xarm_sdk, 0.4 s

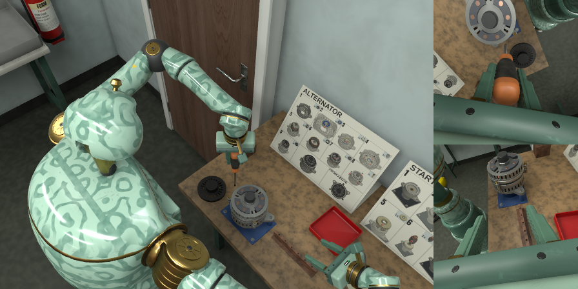R 395 -376 223, -2 88 -48, 100 2 -1, 60. L 391 -26 311, 2 1 -100, -74 67 0, 29. Base. Camera -71 -521 1283, 38 47 -80, 76 -65 -3
right.set_servo_cartesian([394.8, -376.3, 222.9, -179.2, -61.5, 90.1])
right.set_gripper_position(462)
left.set_servo_cartesian([391.3, -26.0, 310.5, -179.8, 1.2, -132.2])
left.set_gripper_position(224)
base.move(0.0, 0.0, 0.0)

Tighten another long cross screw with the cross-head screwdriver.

right.set_servo_cartesian([394.7, -376.4, 222.8, -179.1, -61.5, 90.1])
left.set_servo_cartesian([439.5, -45.4, 319.3, -179.4, 0.9, -82.7])
left.set_gripper_position(1)
